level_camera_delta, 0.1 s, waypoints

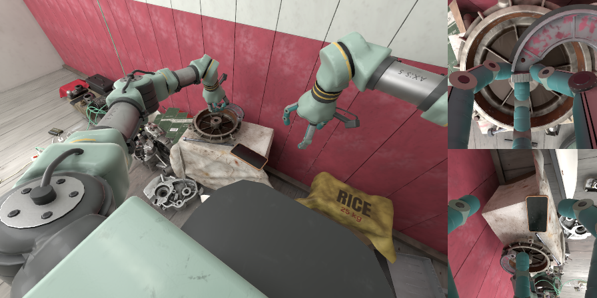R 237 398 401, 3 98 19, -96 8 -27, 91, tips 0 -59 146, 44 26 147, -44 26 147. L -29 549 703, 13 95 29, 99 -11 -8, 14, tips 0 18 146, 18 -10 146, -6 -4 145. Camera 1050, 0 77 64, 100 0 0

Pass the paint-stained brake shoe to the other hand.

R492514522508457489492t500509500i499499500m501499500 L520501487499508498486t501486493i478512487m514506491
